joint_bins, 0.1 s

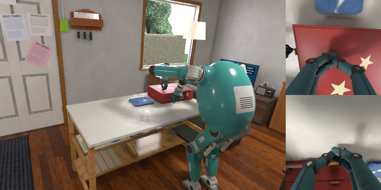R joints 98 6 -82 95 52 -92 15, 368 161 49, 34 3 -94, -9 100 0, 0, tips 0 -4 144, 12 4 146, -12 4 146. L joints 92 58 -65 92 -95 89 59, 546 188 120, 0 -1 -100, 100 9 0, 0, tips 0 4 143, 12 -1 145, -12 0 145. Torso joints 407. Base. Camera -975 1093 684, 86 -38 -34, -39 -92 6

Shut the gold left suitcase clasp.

127 128 127 127 127 129 128 0 128 128 128 128 128 128 128 128 128 128 128 128 128 128 128 128 0 128 128 128 128 128 128 128 128 128 128 128 128 128
